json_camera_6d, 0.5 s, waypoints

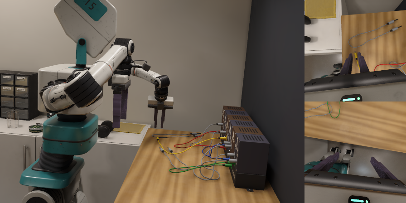R -116 66 1317, -6 98 18, -9 17 -98, 128. L 34 125 1951, -6 86 51, 100 6 0, 22. Base. Camera 552, 6 -98 -18
{"right": {"position": [-0.116, 0.066, 1.317], "rotation": [0.994, 0.076, -0.074, -0.086, 0.173, -0.981], "gripper": 0.128}, "left": {"position": [0.034, 0.125, 1.951], "rotation": [0.031, -0.506, 0.862, 0.998, 0.064, 0.002], "gripper": 0.022}, "base": [0.000, 0.000, 0.000]}

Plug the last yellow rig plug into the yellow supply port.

{"right": {"position": [-0.116, 0.066, 1.318], "rotation": [0.994, 0.076, -0.074, -0.086, 0.173, -0.981], "gripper": 0.128}, "left": {"position": [0.029, 0.190, 1.962], "rotation": [-0.047, -0.511, 0.858, 0.996, 0.046, 0.082], "gripper": 0.022}, "base": [0.000, 0.000, 0.000]}
